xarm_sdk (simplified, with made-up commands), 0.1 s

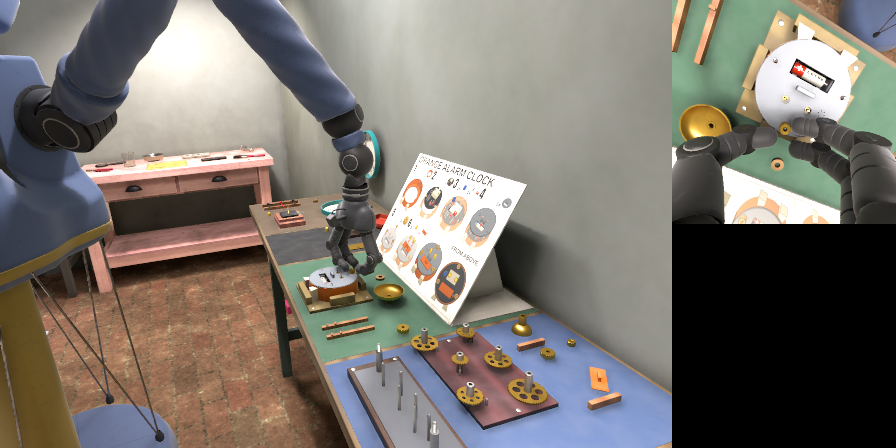R 144 -885 850, -2 5 -100, 54 84 3, 13, tips 0 -19 159, 15 17 160, -15 17 160. Base. Camera -760 -1134 1281, 90 29 -32, 29 -96 -6
arm.set_servo_cartesian([143.9, -884.7, 849.9, 178.1, -2.5, 147.1])
arm.set_gripper_position(74)
arm.move_thumb(0.0, -18.8, 159.1)
arm.move_index(15.2, 17.3, 160.1)
arm.move_middle(-15.2, 16.6, 159.7)
base.move(0.0, 0.0, 0.0)

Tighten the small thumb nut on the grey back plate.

arm.set_servo_cartesian([145.5, -881.9, 850.5, 177.3, -1.4, 171.0])
arm.set_gripper_position(72)
arm.move_thumb(0.0, -19.4, 159.1)
arm.move_index(15.2, 17.1, 160.0)
arm.move_middle(-15.2, 16.5, 159.7)
